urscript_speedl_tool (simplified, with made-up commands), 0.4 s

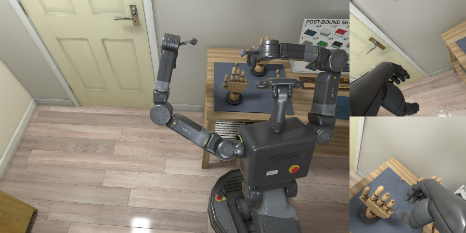R 337 872 879, 0 100 0, -2 0 100, 26, tips 15 26 125, 21 67 125, 4 67 125, -13 68 122, -28 71 109. L -42 858 922, 1 100 -2, 16 -2 -99, 61, tips 15 -9 125, 21 -85 126, 4 -85 125, -12 -86 122, -28 -88 109. Base. Camera 1917, -3 83 56, 100 4 0

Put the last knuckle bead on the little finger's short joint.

right: speedl(in_tool([-0.198, 0.010, 0.004, 0.00, 0.00, 0.07]), a=5)
right: rq_move(178)
right: set_thumb([0.000, 0.000, 0.000])
right: set_index([0.000, 0.000, 0.000])
right: set_middle([0.000, 0.000, 0.000])
right: set_ring([0.000, 0.000, 0.000])
right: set_little([0.000, 0.000, 0.000])
left: speedl(in_tool([-0.115, 0.008, 0.205, -0.10, -0.01, 0.08]), a=5)
left: rq_move(0)
left: set_thumb([0.000, 0.038, -0.004])
left: set_index([0.000, -0.036, -0.002])
left: set_middle([0.000, -0.039, 0.001])
left: set_ring([0.000, -0.036, 0.001])
left: set_little([0.000, -0.033, -0.014])
set_base([0.000, 0.000, 0.000])
